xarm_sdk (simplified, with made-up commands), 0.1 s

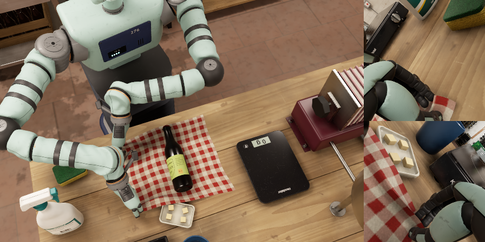R 595 -219 12, 1 0 -100, 100 0 1, 11, tips 13 28 104, 18 53 105, 4 51 105. L 397 -177 13, 0 0 -100, -85 53 0, 14, tips 12 -21 104, 17 -48 106, 4 -48 105. Base. Camera 938 -212 1073, -44 22 -87, 49 87 -3
right.set_servo_cartesian([595.4, -218.7, 12.5, 179.4, -0.1, 90.0])
right.set_gripper_position(120)
right.move_thumb(12.6, 27.7, 104.1)
right.move_index(17.5, 52.8, 105.2)
right.move_middle(3.6, 50.6, 105.3)
left.set_servo_cartesian([396.7, -177.0, 12.6, 180.0, 0.0, -122.3])
left.set_gripper_position(151)
left.move_thumb(12.2, -21.3, 104.2)
left.move_index(17.3, -48.1, 105.5)
left.move_middle(3.6, -48.3, 105.3)
base.move(0.0, 0.0, 0.0)

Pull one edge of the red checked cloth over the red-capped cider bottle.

right.set_servo_cartesian([592.9, -219.1, 9.3, 179.7, -0.1, 89.9])
right.set_gripper_position(52)
right.move_thumb(12.6, 30.7, 104.1)
right.move_index(17.5, 47.8, 105.2)
right.move_middle(3.6, 45.6, 105.3)
left.set_servo_cartesian([399.1, -177.9, 9.0, 179.8, 0.1, -122.3])
left.set_gripper_position(101)
left.move_thumb(12.4, -21.3, 104.2)
left.move_index(17.3, -42.1, 105.5)
left.move_middle(3.6, -43.3, 105.3)
base.move(-0.1, 0.1, 0.0)
